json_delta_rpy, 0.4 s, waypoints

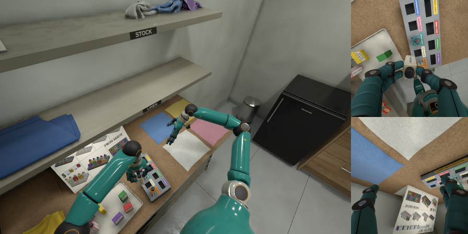R 600 -253 158, 33 41 -85, -79 62 0, 126, tips 0 -75 146, 12 74 147, -12 74 147. L 470 54 183, 0 0 -100, -35 -94 0, 24, tips 0 21 145, 12 -19 147, -12 -20 147. Base. Camera 115 185 949, 50 -51 -70, -68 -74 5

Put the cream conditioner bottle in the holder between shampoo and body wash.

{"right": {"position": {"x": 0.0, "y": 0.0, "z": 0.2}}, "left": {"position": {"x": -7.1, "y": -27.8, "z": -12.1}, "rotation": {"roll": 0.1, "pitch": 0.0, "yaw": 14.5}, "grip": 0.07, "thumb": {"thumb_x": 0.0, "thumb_y": -7.9, "thumb_z": -3.0}, "index": {"index_x": 0.0, "index_y": 7.9, "index_z": -2.2}, "middle": {"middle_x": 0.0, "middle_y": 6.6, "middle_z": -1.9}}}
